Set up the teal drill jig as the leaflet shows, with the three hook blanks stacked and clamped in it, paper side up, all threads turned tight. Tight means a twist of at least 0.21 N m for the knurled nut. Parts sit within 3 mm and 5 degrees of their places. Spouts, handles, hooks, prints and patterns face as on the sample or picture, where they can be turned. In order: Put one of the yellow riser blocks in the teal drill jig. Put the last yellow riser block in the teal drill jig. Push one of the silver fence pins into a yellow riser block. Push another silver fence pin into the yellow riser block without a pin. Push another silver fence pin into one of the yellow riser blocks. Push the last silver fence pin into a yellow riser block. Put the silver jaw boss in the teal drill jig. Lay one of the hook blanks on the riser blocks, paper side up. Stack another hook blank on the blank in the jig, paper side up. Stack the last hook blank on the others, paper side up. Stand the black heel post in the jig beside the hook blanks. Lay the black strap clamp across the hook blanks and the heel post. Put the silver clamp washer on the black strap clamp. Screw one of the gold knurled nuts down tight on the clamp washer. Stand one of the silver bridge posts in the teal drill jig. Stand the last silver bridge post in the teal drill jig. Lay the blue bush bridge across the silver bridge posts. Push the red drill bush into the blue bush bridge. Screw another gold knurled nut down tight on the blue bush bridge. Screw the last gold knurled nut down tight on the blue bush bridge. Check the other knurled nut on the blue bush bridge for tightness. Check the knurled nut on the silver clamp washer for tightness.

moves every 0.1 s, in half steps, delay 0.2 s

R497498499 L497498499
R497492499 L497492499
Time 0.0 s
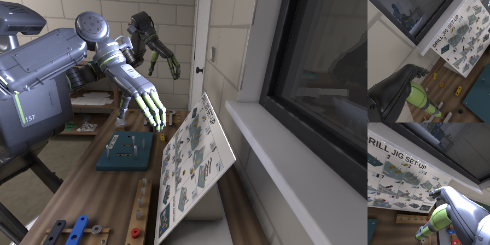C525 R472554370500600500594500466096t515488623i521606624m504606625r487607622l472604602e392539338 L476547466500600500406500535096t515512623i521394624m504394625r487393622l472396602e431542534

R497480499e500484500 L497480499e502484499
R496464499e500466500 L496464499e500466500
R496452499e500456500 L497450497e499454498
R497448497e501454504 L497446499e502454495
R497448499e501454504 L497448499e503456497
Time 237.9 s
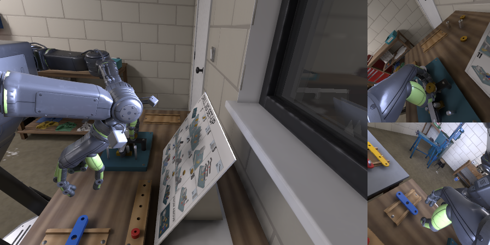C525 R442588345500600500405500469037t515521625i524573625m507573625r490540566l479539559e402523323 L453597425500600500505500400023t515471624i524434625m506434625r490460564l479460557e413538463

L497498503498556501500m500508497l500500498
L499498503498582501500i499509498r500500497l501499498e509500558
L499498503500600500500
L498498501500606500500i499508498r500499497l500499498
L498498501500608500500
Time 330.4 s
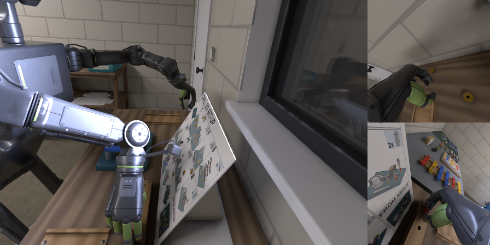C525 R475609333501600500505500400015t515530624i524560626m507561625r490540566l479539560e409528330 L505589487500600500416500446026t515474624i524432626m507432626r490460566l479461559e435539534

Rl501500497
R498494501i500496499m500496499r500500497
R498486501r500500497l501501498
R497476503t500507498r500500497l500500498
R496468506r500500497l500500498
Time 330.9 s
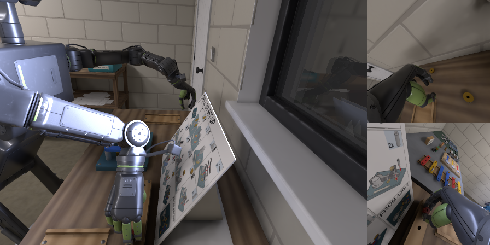C525 R475608333501600500505500400013t516532624i524560625m506560625r490540562l479540556e408528330 L505589487500600500416500446026t515474624i524432626m507432626r490460566l479461559e435539534

R494462525t499507498r500500497l500500498
R488458553t499508498m500495498l500501498
R483460580t500509498i499496499r500501498l500501498
R478464596t500506498i499497499m500496498
R473470600r500501499l500501499
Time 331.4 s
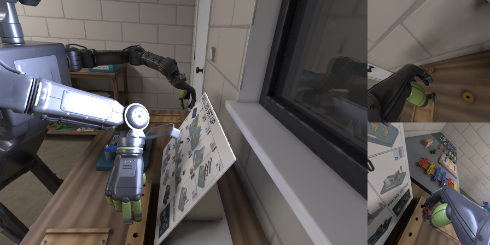C525 R473598344501600500505500400013t515532624i524560625m506560626r490540558l479540553e409522333 L505589487500600500416500446026t515474624i524432626m507432626r490460566l479461559e435539534

R467472602t500507498r499501499l500501499
R462476600t501509498i499496499m500495498
R458478599r500501499
R453482598t501510497r500501499
R450486595502500499500
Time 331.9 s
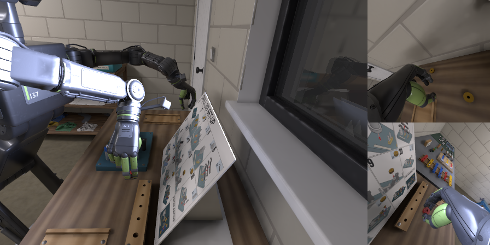C525 R465592369501600500505500400013t515532624i523560625m507559625r490542557l478542551e413518341 L505589487500600500416500446026t515474624i524432626m507432626r490460566l479461559e435539534

R447492594t500510497i500495498r500501499
R447496594m499494498
R451502593e522500564
R457506584t500508498i499497499m499495498e520504565
R466510569t500506498m500496498e516506558
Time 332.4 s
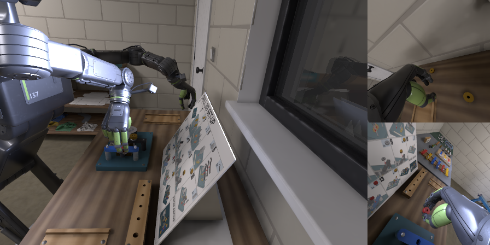C525 R452590395501600500505500400013t515532624i524559625m506560625r490543556l478542551e419517355 L505589487500600500416500446026t515474624i524432626m507432626r490460566l479461559e435539534

R478512546502500499500e511510539
R488510525
R493506511
R496504501
hold
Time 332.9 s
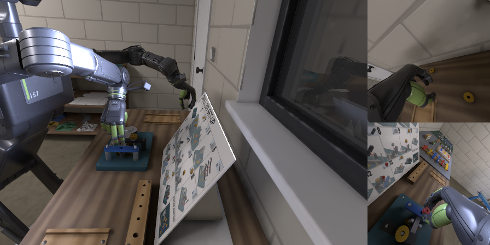C525 R446593409502600501505501400013t515531624i524560625m506559625r490543556l478542551e423518368 L505589487500600500416500446026t515474624i524432626m507432626r490460566l479461559e435539534

R497498499
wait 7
R497498497
hold
hold
hold
hold
hold
hold
R497500497498500501500
R499502496
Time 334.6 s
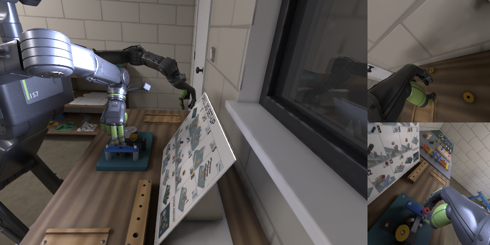C525 R446593409502600501505501400013t515531624i524560625m506559625r490543556l478542551e423518368 L505589487500600500416500446026t515474624i524432626m507432626r490460566l479461559e435539534

R499504498498500501500
R497504499498500501500
R497504499
R497504499
R497504499
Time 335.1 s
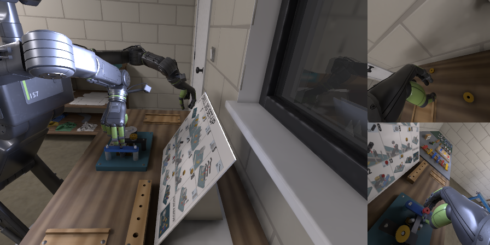C525 R446595409501600499505499400013t515531624i524560625m506559625r490543556l478542551e423519369 L505589487500600500416500446026t515474624i524432626m507432626r490460566l479461559e435539534

R497504497
hold
R497502499
R497502499
hold
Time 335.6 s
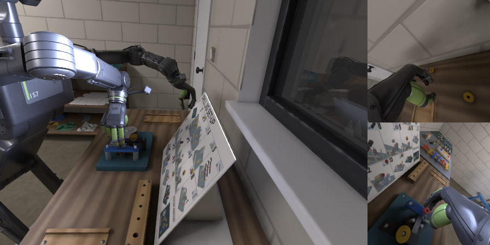C525 R446596409501600499505499400013t515531624i524559625m506559625r490543556l478542551e424520369 L505589487500600500416500446026t515474624i524432626m507432626r490460566l479461559e435539534

hold
R497502499t500509498i499496499
R497504499t500510497m500495498
hold
R497502499i499495498
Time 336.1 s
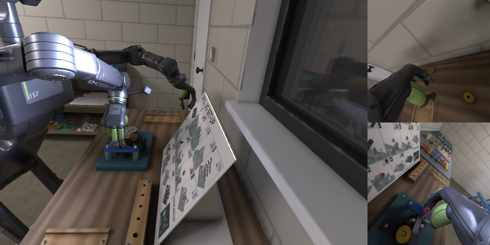C525 R446596409501600499505499400013t515532624i524559625m506559625r490543556l478542551e424520369 L505589487500600500416500446026t515474624i524432626m507432626r490460566l479461559e435539534

hold
hold
Rt500505499i500498499m500498499
R497498499t501500500i500500501m500500501
Rt500498500i500502500m500502500
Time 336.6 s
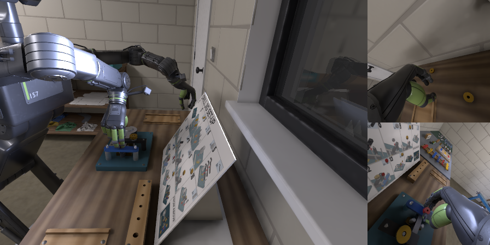C525 R446597409501600499505499400013t515532624i524559625m506559625r490543556l478542551e424520369 L505589487500600500416500446026t515474624i524432626m507432626r490460566l479461559e435539534

Rt500496500i500504500m500504500
R497492499
R499482496i500504500m500505500r500500501l500500501
R499478490i500503500r500498504
R499480484r500499503l501498505
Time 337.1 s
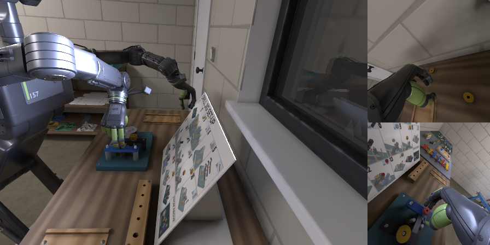C525 R446596409501600499505499400021t515528624i524564625m506564625r490543556l478542551e424520369 L505589487500600500416500446026t515474624i524432626m507432626r490460566l479461559e435539534

R499488477501500502500m500501500r500498506l500499503
R500498475t500499501l501498504
R499506484r500500504l501498503
R497510492i500501500r500500502l501499503
R497512499r500500502
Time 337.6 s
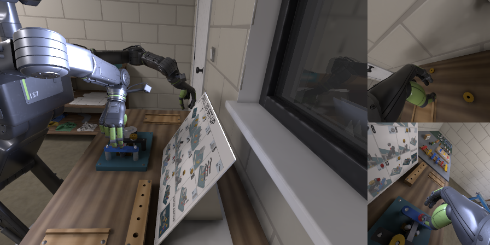C525 R446593404500600500505500400025t515527624i524566625m506567625r490540563l479539557e422518364 L505589487500600500416500446026t515474624i524432626m507432626r490460566l479461559e435539534

R497516499r500500502l500500501
R497518497l500500501
R497522497501500502500
R496526495t501501500
R496530495t501501500
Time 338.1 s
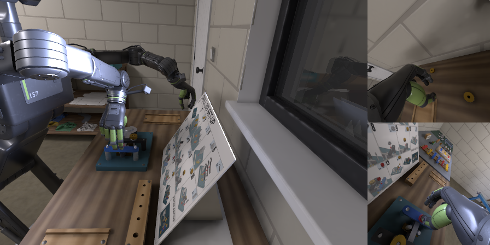C525 R446595404501600500505500400026t514526624i524567625m506567625r490541566l479539559e422519364 L505588488501600500416500446026t515474624i524432626m507432626r490460566l479461559e435539534

hold
hold
hold
R497512497t502490501i500507500m500507500 L505500502t500505500i500495500m499495500
R496502493t502482501i500512500m500513500 L514504510t500507500i500493500m499493500
R498488482t502480501m500511500 L531510523
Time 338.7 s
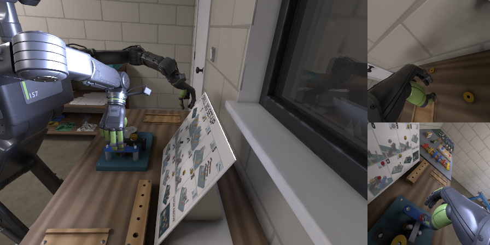C525 R446596404500600502505502400024t514529623i524567625m506567625r490541566l479539559e423520363 L505589488500600500416500446027t515474624i524432626m507432626r490460566l479461559e435539534

R500474468t501483500 L547516539
R500470439497492499500t500497500 L560524552
R502478413499484498500t499504500 L568532557
R503486404500474500500t499506500 L570540557
R504488412500468500500 L566548551
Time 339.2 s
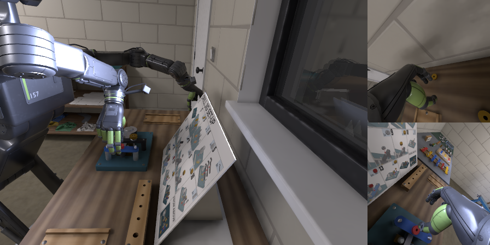C525 R447591394500600500509500400055t516509624i524579625m506579625r490541566l479539559e420517357 L518594497500600500416500446040t515481624i524426626m506426626r490460566l479461559e436541533

R503492429500464500500 L549550538
R504494444500464500500 L530546526
R503494453500464500500 L513530513e507510485
R502494457500464500500e459492453 L501516504
R501494460500464500500
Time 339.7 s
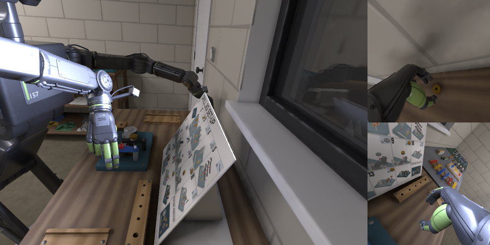C525 R449589373500600500542501409051t515514624i524579625m506579625r490541566l479539559e406513333 L532608508500600500416500446040t515481624i524426626m506425626r490460566l479461559e440548526

R502494461499462498500
R502498463499462498500
R502498463500464500500
R502498463500464500500
R502496461500464500500
